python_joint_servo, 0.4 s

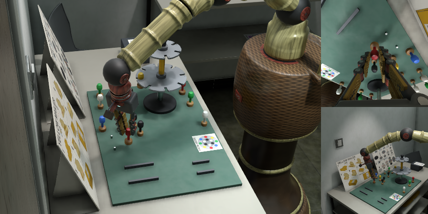R joints -19 52 19 49 -8 72 154, 726 202 105, -18 -19 -97, 74 -68 0, 22. Torso joints 256. Base. Camera 1054 1434 1146, -27 -76 -60, -95 31 4
arm.servo_j([-0.328, 0.912, 0.336, 0.861, -0.131, 1.261, 2.696])
arm.gripper.move(0.022)
torso.move(0.256)
base.move(0.000, 0.000, 0.000)

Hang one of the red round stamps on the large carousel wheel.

arm.servo_j([-0.261, 0.679, 0.420, 1.073, -0.177, 1.174, 2.524])
arm.gripper.move(0.018)
